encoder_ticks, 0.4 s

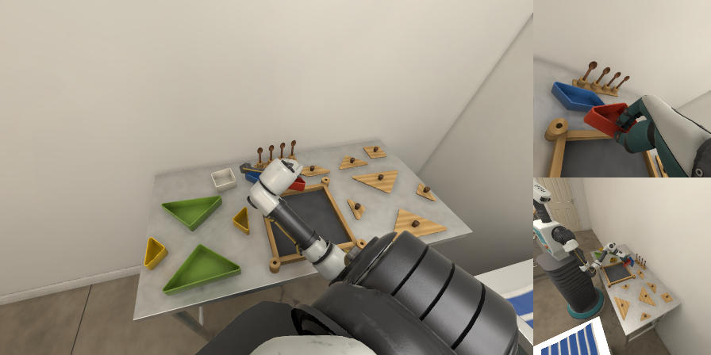R joints 0 23 114 -20 -90 58, 407 -433 973, 9 -18 -98, 53 -83 20, 0, tips 15 39 124, 24 52 125, 7 53 125, -10 42 56, -22 42 51. Torso joints 427. Base. Head -40 46. Camera 54 -56 1530, 53 -44 -72, -64 -77 0
2052,2305,3351,1822,1022,2705,0,15,39,124,24,52,125,7,53,125,-10,42,56,-22,42,51,427,0,0,2048,1593,2571

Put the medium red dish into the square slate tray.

1893,2490,3393,1896,951,2998,0,17,54,118,22,43,121,5,46,121,-10,42,57,-21,41,51,427,0,0,2048,1593,2571
